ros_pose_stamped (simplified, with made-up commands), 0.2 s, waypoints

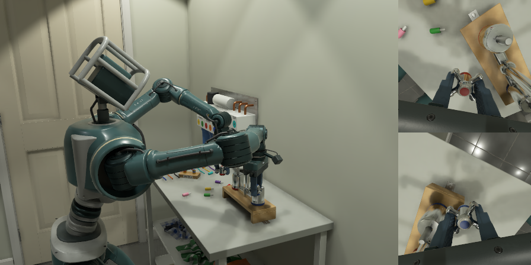R 516 -156 937, 1 -1 -100, -79 -61 0, 34. L 477 45 951, 0 0 -100, 70 -71 0, 34. Base. Camera -88 -1172 1444, 35 91 -24, 93 -37 -3
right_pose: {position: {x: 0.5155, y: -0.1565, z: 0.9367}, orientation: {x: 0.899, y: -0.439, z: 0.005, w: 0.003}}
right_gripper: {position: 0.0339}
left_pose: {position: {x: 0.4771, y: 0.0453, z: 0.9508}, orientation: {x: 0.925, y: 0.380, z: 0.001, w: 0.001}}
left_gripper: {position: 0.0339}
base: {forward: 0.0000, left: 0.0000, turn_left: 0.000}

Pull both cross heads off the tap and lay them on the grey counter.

right_pose: {position: {x: 0.4975, y: -0.1825, z: 0.8957}, orientation: {x: 0.885, y: -0.466, z: 0.001, w: 0.001}}
right_gripper: {position: 0.0001}
left_pose: {position: {x: 0.4362, y: 0.0350, z: 0.9208}, orientation: {x: 0.925, y: 0.380, z: -0.001, w: 0.000}}
left_gripper: {position: 0.0007}
base: {forward: -0.0001, left: 0.0002, turn_left: 0.000}
